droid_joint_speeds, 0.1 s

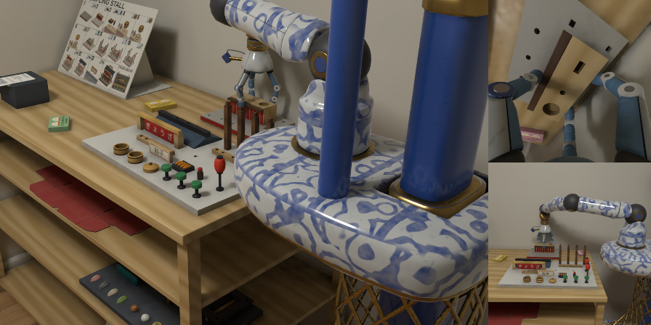R joints 2 80 -67 66 71 75 28, 567 -304 68, 1 1 -100, -2 -100 -1, 78, tips 0 -54 147, 38 22 146, -38 22 147. Torso joints 590. Base. Camera -579 870 647, 64 -63 -43, -70 -72 1

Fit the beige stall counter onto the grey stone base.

[0.00, 0.00, 0.00, 0.01, 0.00, 0.00, 0.00, 0.45, 0.000, -0.030, 0.000, 0.000, 0.000, 0.000, 0.000, 0.000, 0.000, 0.000, 0.000, 0.000, 0.00]
